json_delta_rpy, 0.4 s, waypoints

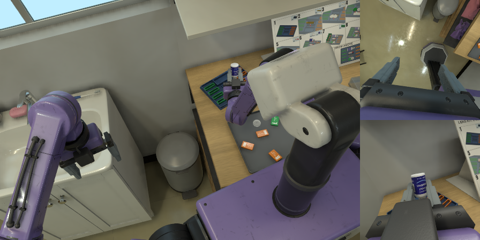R 656 -223 928, 89 -45 -3, -45 -89 0, 31. L 340 341 1205, 0 0 -100, 0 -100 0, 94. Base. Camera -71 197 1827, 56 -12 -82, -39 -91 -14

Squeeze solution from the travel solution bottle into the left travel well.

{"right": {"position": {"x": -0.1, "y": 0.0, "z": 0.1}, "grip": 0.01}, "left": {"position": {"x": -0.1, "y": -0.2, "z": 0.1}}}
